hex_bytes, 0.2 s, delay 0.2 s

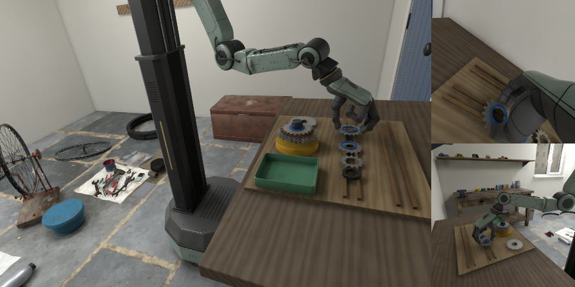R 388 395 748, 0 100 1, 88 0 -47, 53, tips 20 20 149, 31 91 150, 8 92 150, -14 52 68. Base. Camera 1298, -6 48 88, 99 12 0

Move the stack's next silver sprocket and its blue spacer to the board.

7FB804833800800800AB3800800800800800800800800800800800800800800800
